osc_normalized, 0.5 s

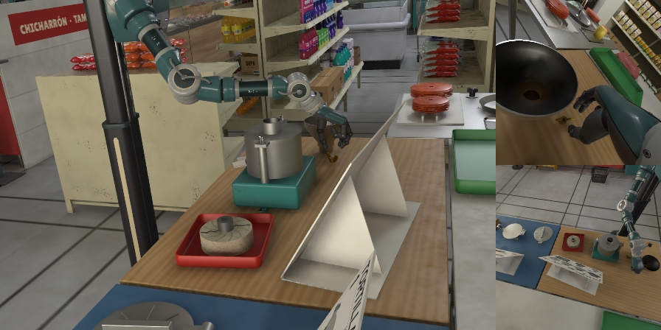R 661 -220 60, -1 0 -100, 96 29 -1, 33, tips 15 23 125, 24 71 125, 7 71 125, -10 40 66, -22 39 60. Base. Camera 651 -1730 588, -16 92 -36, 99 13 -9

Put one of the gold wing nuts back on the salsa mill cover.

[-0.027, 0.042, -0.153, 0.003, 0.003, 0.044, 0.31, 0.000, 0.000, 0.000, 0.000, 0.000, 0.000, 0.000, 0.000, 0.000, 0.000, 0.000, 0.000, 0.000, 0.000, 0.000, 0.000, 0.000, 0.000]
